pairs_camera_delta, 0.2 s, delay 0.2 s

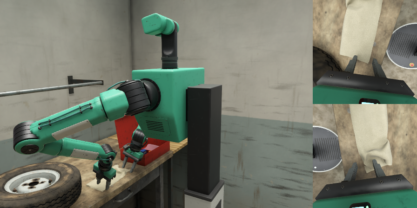R -170 381 1447, -35 93 14, -84 -38 38, 48. L -274 415 1258, -18 86 48, 84 38 -37, 48. Base. Camera 656, -2 -98 -17

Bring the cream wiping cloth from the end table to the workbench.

R: position x=+6 y=-23 z=-8 | L: position x=+6 y=-23 z=-8 rotation rx=+0.0 ry=+0.0 rz=+0.1 | base forward=+0 left=+0 turn_left=+0.0
